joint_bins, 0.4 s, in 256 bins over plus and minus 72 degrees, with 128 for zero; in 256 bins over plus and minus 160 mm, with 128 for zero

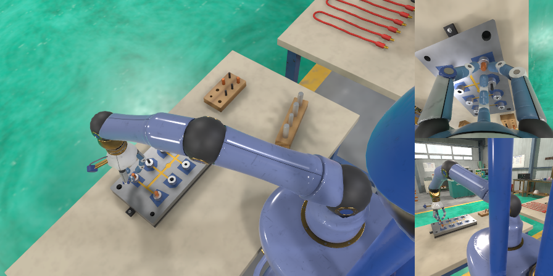R joints -33 57 -22 65 21 63 60, 611 220 932, -1 1 -100, 65 -76 -1, 20, tips 0 -18 147, 15 9 146, -16 9 147. Torso joints 587. Base. Camera -5 428 1965, 41 -36 -84, -76 -64 -10

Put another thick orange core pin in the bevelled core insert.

135 121 127 138 128 125 121 60 128 128 128 129 128 128 128 128 128 128 128 128 128
